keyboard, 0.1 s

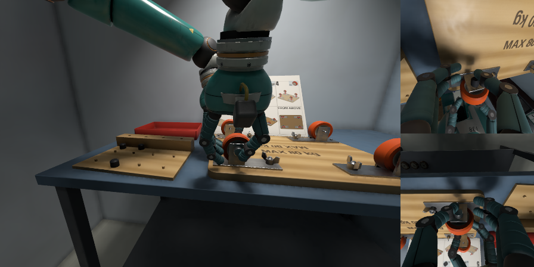R 56 99 233, 4 94 34, -100 1 10, 26, tips 0 -24 147, 12 19 146, -12 19 146. L 70 103 326, 24 93 -28, 94 -30 -16, 23, tips 0 21 146, 12 -19 146, -12 -19 147. Base. Camera 158, 0 25 97, 100 0 0

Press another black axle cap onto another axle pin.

R> x3 thumb 0 2 -1
